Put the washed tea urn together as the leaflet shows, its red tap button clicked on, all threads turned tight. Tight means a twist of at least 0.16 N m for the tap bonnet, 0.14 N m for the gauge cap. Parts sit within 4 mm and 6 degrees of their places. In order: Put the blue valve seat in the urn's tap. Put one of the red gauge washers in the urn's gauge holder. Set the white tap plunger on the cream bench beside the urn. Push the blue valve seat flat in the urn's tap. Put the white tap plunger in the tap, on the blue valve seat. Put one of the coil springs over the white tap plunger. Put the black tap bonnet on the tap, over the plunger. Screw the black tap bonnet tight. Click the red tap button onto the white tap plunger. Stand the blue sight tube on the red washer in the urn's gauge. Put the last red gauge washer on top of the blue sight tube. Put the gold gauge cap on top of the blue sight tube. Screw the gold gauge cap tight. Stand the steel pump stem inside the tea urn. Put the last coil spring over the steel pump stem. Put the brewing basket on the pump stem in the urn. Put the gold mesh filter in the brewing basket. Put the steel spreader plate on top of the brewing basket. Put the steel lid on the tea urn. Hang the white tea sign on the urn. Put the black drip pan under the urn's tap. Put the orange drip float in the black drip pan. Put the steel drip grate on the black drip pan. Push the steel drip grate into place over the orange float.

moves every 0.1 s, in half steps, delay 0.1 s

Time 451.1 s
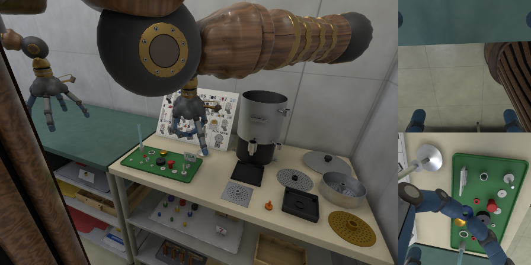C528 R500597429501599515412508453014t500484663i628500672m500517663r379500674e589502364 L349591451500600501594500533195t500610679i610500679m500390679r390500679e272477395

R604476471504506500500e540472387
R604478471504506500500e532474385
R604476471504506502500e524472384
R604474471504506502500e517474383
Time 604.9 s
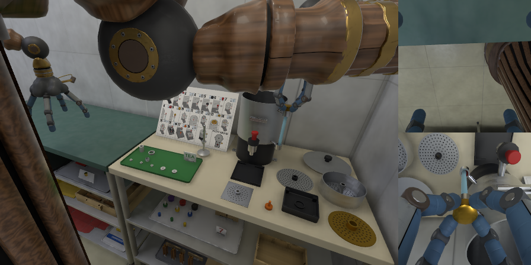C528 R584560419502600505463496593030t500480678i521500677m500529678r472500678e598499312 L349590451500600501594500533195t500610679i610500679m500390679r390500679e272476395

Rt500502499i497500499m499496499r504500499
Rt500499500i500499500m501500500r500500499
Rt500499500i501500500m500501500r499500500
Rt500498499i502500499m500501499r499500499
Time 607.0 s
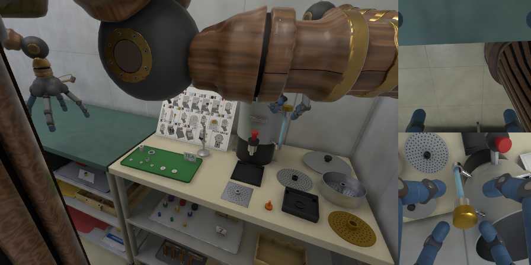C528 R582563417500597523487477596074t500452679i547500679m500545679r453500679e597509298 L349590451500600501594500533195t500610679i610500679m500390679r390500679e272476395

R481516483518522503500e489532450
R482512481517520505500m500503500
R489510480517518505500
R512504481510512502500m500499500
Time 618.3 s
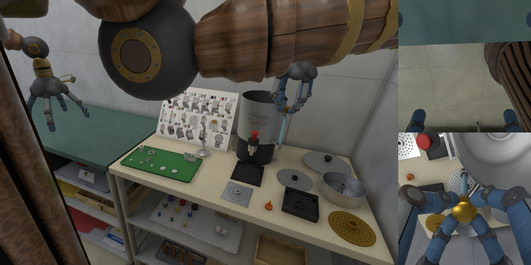C528 R584562420500600499600500500030t500476678i524499678m500525678r475500678e597487317 L349590451500600501594500533195t500610679i610500679m500390679r390500679e272476395

R498494499502542501500
R498494499500514500500i471503482m497470481
hold
Ri471505482m496470482r530497482
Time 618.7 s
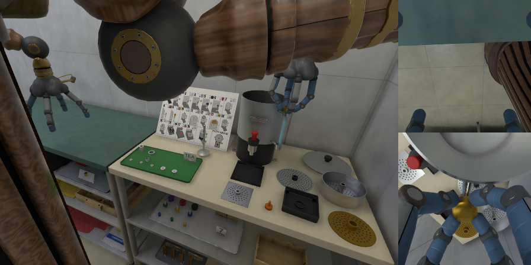C528 R584562420500600499596500474029t500476678i524498678m502525678r476502678e597485317 L349590451500600501594500533195t500610679i610500679m500390679r390500679e272476395

R498498499
hold
hold
Ri471506482m495469482r530496482
Rt500517491i475504485m496473485r526497485
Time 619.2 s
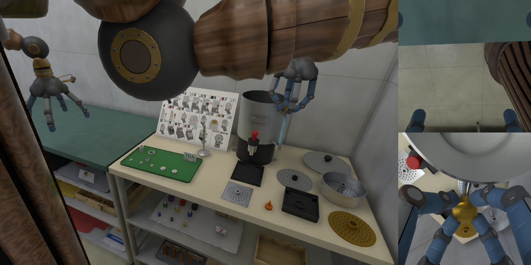C528 R584562420500600500597500474029t500476677i524498678m502525678r476502678e597485317 L349590451500600501594500533195t500610679i610500679m500390679r390500679e272477395

Rt500507497i489502495m498488495r511499495
Rt500499500i500499500m501500500r500501500
Rt500499500i501500500m500501500r499500500
Rt500498499i502500499m500501499r499500499
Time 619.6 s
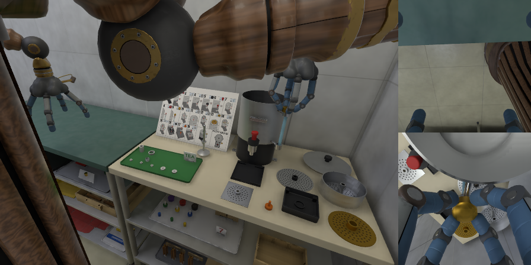C528 R584562420500600500596500474033t500474678i526498679m502527679r473502679e597485317 L349590451500600501594500533195t500610679i610500679m500390679r390500679e272477395

Rt500498499i502500499m500501499r499500499
Ri502500500m500501499
Rt500499500
hold
Rr500499500
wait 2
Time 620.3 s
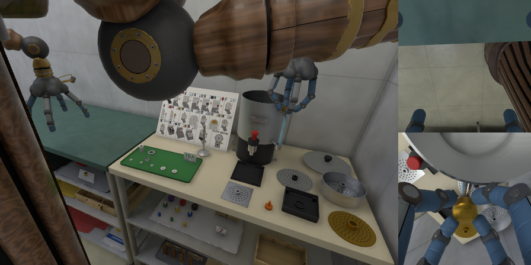C528 R584562420500600500597500474037t500473677i528498678m501529678r472502678e597485317 L349590451500600501594500533195t500610679i610500679m500390679r390500679e272476395

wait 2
R500498496
hold
Ri501500500m500501500r499500500
Rt500499501i502501500m499501500r499499500
Rt500498501r498499500
R501498498500498500500t500496501i503502500m499502500r497499500
R501494498503468499500
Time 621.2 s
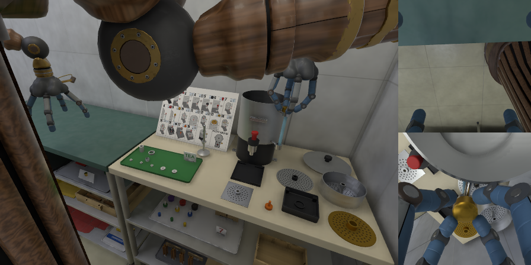C528 R584562420500600499597500474040t500471678i530499678m501530678r470501678e597485317 L349590451500600501594500533195t500610679i610500679m500390679r390500679e272476395

R500492500503428499500e502510501
R500494500500410500500i501500501e503514503
R500496500500406500500
R498498499500406500500e503520508
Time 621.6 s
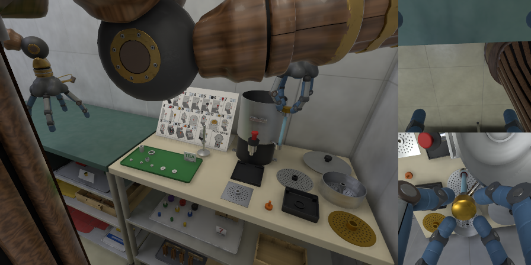C528 R584561420500600501593500536043t500468678i530501678m500531678r468501678e597489316 L349590451500600501594500533195t500610679i610500679m500390679r390500679e272477395

R499500497499408497500i502499501
R499500497501408498500e502516505
R499498497500408500500
R501498498498410499500e502512505
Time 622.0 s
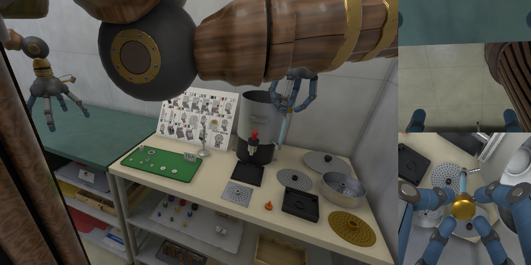C528 R584561420500600501546500589043t500468678i532500679m500531678r468501678e598493316 L349590451500600501594500533195t500610679i610500679m500390679r390500679e272477395

R501500498500410500500
R499500497500410500500e502516505
R499498497501410498500
R498498499501408498500e501508509
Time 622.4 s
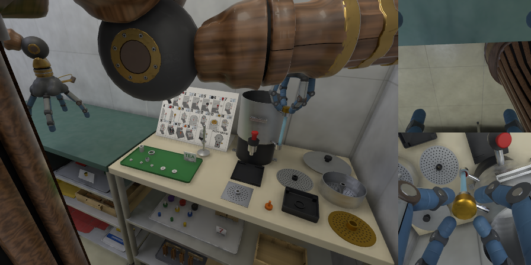C528 R585561420500600501478499598043t500468678i532500679m500531678r468501678e598496316 L349590451500600501594500533195t500610679i610500679m500390679r390500679e272476395

R498500499498408499500m500501501
R499500497498410499500m500502501e501512507
R499500497501410498500
R499498497501420498500e500504504
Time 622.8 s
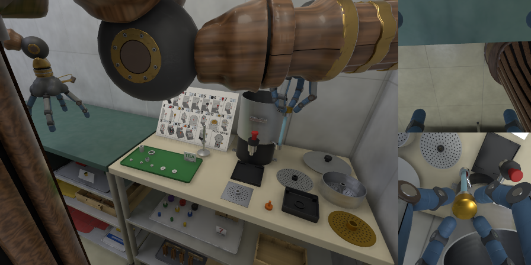C528 R584561420500600500420500560044t500468678i532500679m500532679r468501678e598499317 L349590451500600501594500533195t500610679i610500679m500390679r390500679e272476395

R499498497500456500500
R499498497500488500500
hold
hold
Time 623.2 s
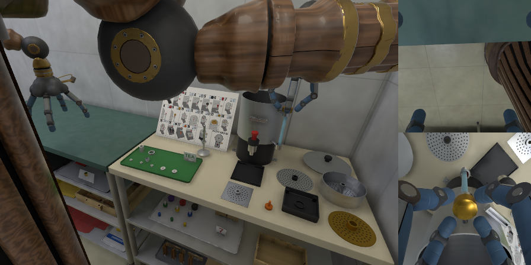C528 R584561420500600500410500543044t500468678i532500679m500532679r468501678e598499317 L349590451500600501594500533195t500610679i610500679m500390679r390500679e272476395

R499500497t500503501i495500500m500496500r503499501
R499502497t500504501i494500500m500495500r504499501
Rt500505500m500495500
Rt500506500i494500500m500494500r506500500
Rt500506500i499500500m500494500r506500500
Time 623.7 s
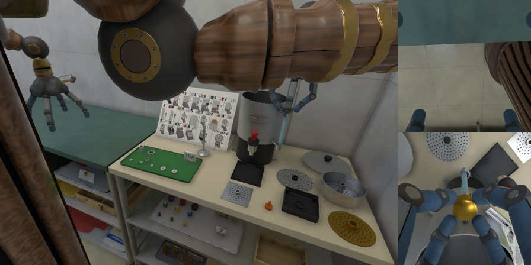C528 R584561420500600500410500543036t500473679i527500680m500528679r472500679e598499317 L349590451500600501594500533195t500610679i610500679m500390679r390500679e272476395

Rt500501500i499500499m500494500r506500500
Rt500505497i492500496m500493497r506500497
Rt500514493i479500490m500481490r518500490
Rt500521488i469500483m500472482r527500483
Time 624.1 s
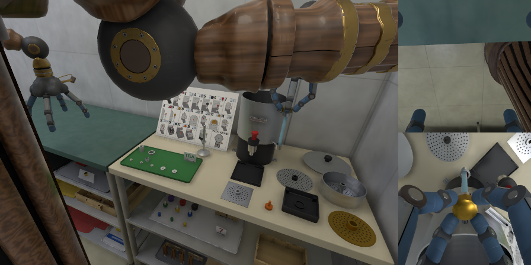C528 R584561420500600500410500543031t500474679i526499679m500525680r476500679e598499317 L349590451500600501594500533195t500610679i610500679m500390679r390500679e272476395

Rt500518491i475501487m500477487r522500487
Rt500518491i474501486m500476486r523500487
Rt500520489i471500483m500473483r526500484
Rt500522488i468500481m500470481r529500482
R499498497500506500500t500523487i467500480m500468480r530500481
R499498497500534500500
R499498497500562500500i467501480r530499481
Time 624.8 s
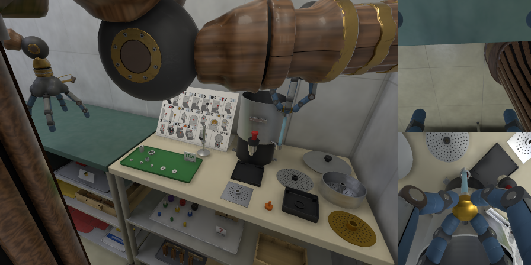C528 R584561420500600500412500548029t500476679i525499679m501524679r476501679e598499317 L349590451500600501594500533195t500610679i610500679m500390679r390500679e272476395

R499498497500574500500e499490502
R499498497502578501500
R499496497502578501500i467507480m493469480r529493482e499492502
R499496497500578500500
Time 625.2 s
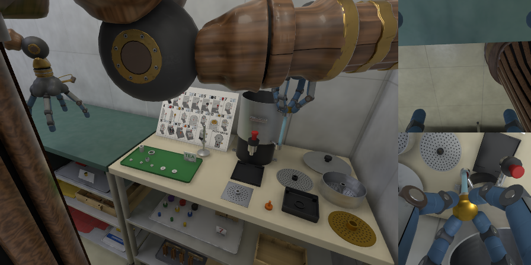C528 R585562420500600500451500587029t500476679i524493679m507524679r477506678e598497316 L349590451500600501594500533195t500610679i610500679m500390679r390500679e272476395

R498496499500578500500i470513482m488469481r529486482e498484504
R500496500500574500500i472517482m484470481r528481482
R502494501503558499500t501522487i475522484m481471482r529475482
R499498497500488500500t501522487i477526485m478473482r528471481e500502504
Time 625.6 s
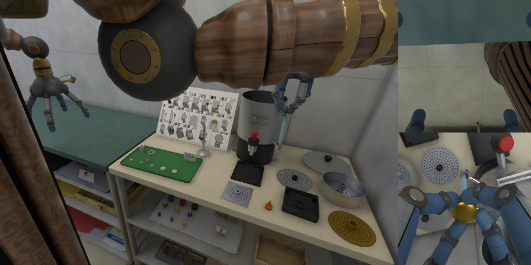C528 R584562420500600499504501600024t500476679i518487676m512520677r478515677e598495317 L349590451500600501594500533195t500610679i610500679m500390679r390500679e272477395

Rt501522487i478527486m476475484r529470481
hold
Rt501523486i478517486m480475483r533472479
R507500494t501524486i482501489m480477484
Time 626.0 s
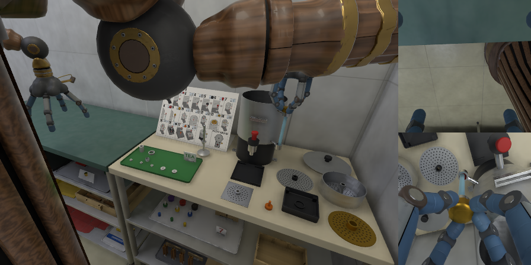C528 R583562421500600499493501600027t500473680i515512675m503520677r475510678e598495317 L349590451500600501594500533195t500610679i610500679m500390679r390500679e272476395

R502500494500500500500t501527485i490493495m488477485
R501500494t501528484i499488501m496478485
Ri500487502m497479487r533477478
Ri501486502
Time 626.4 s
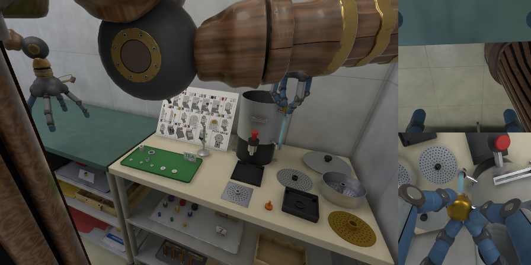C528 R583561421500600500492500600029t500471680i509515671m493519677r475508679e598495318 L349590451500600501594500533195t500610679i610500679m500390679r390500679e272476395

Rt500525486i501488502m498483489r532485480
Rt500511495i500496501m499493496r513496494
Rt500499500i500501500m500501500r499500500
Ri501500500
Rt500498500i502499500m500501499r498498500
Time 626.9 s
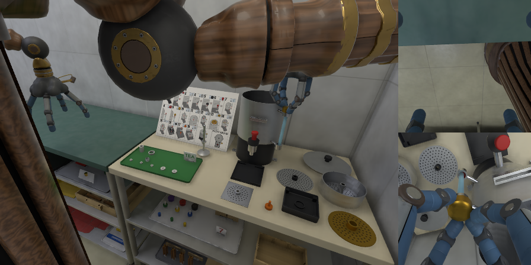C528 R583561421500600500493500600033t500470681i509516671m494522678r473510679e598495317 L349590451500600501594500533195t500610679i610500679m500390679r390500679e272476395

Rt500497500i503498500m500501499r498497500
Rt500495500i505498501m499502499r496497500
Rt500497499i506498501m499502499
Rt500499500i506497502
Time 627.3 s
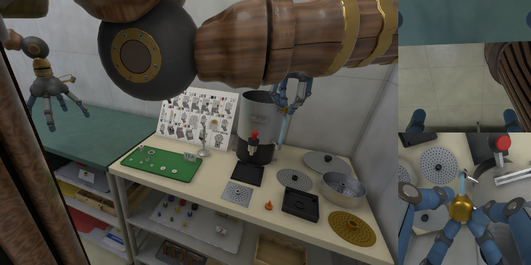C528 R583562420500600500493500600040t500466680i513516670m493525677r470507679e598495317 L349590451500600501594500533195t500610679i610500679m500390679r390500679e272476395

Rm499501500
Rr501500500
Ri501498501r501500500
Rm500499500
Ri500499501
Ri499499500
Ri498499500
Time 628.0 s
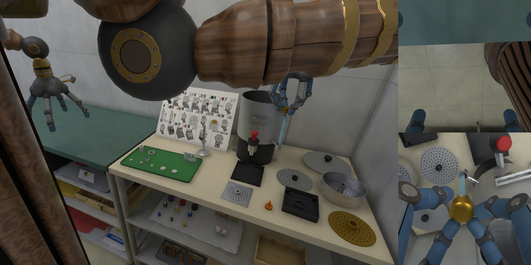C528 R583562420500600499493501600040t500466681i517514672m493526677r470507679e598495317 L349590451500600501594500533195t500610679i610500679m500390679r390500679e272476395

Ri498499499
Ri497499499
R498500499500502500500
Ri497500499
hold
R501498498
Ri497500499
R502490496t500509498i511486507m507499502r505493500
